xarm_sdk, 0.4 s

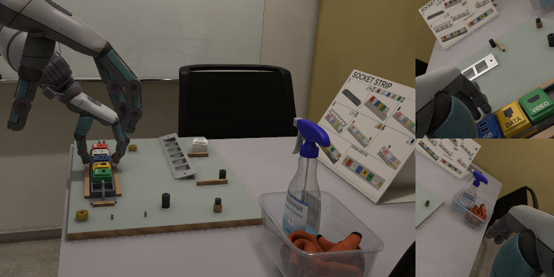R 614 -323 315, 0 0 -100, 100 0 0, 119, tips 21 -14 152, 30 130 154, 6 130 155. L 659 210 62, 1 -3 -100, -100 -2 -1, 54, tips 21 -19 153, 34 -93 155, 9 -93 154. Base. Camera 638 -946 487, 24 92 -31, 97 -24 5
right.set_servo_cartesian([613.6, -323.1, 314.8, -180.0, 0.0, 90.0])
right.set_gripper_position(850)
right.move_thumb(21.3, -13.6, 151.9)
right.move_index(29.9, 129.6, 153.6)
right.move_middle(5.7, 130.3, 154.5)
left.set_servo_cartesian([659.2, 209.9, 61.5, -179.2, -1.7, -89.1])
left.set_gripper_position(385)
left.move_thumb(21.2, -18.6, 153.3)
left.move_index(33.9, -93.2, 155.3)
left.move_middle(9.3, -92.7, 154.3)
base.move(0.0, 0.0, 0.0)

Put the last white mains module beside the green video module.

right.set_servo_cartesian([613.5, -323.2, 314.9, -180.0, 0.0, 90.0])
right.move_thumb(21.2, -13.5, 151.9)
right.move_index(30.0, 129.5, 153.6)
right.move_middle(5.7, 130.2, 154.5)
left.set_servo_cartesian([681.1, 218.4, 110.8, -179.1, -1.8, -87.3])
left.set_gripper_position(429)
left.move_thumb(21.1, -18.1, 153.3)
left.move_index(33.9, -98.7, 154.7)
left.move_middle(9.3, -98.2, 154.3)
base.move(0.1, 0.0, 0.0)
